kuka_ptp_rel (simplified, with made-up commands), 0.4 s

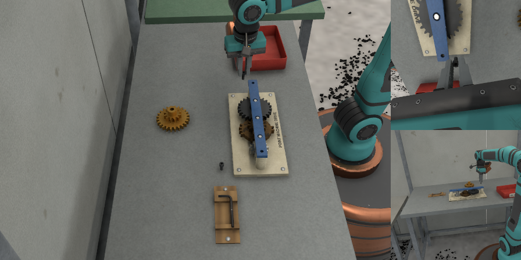R joints -21 -13 111 0 82 94, 489 168 126, 0 0 -100, 96 30 0, 12. Camera 469 1198 971, 11 -67 -73, -99 -13 -4

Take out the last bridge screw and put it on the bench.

PTP_REL {A1 1.15, A2 5.12, A3 -0.83, A4 -0.39, A5 -4.61, A6 6.11}
GRIP(0.0)
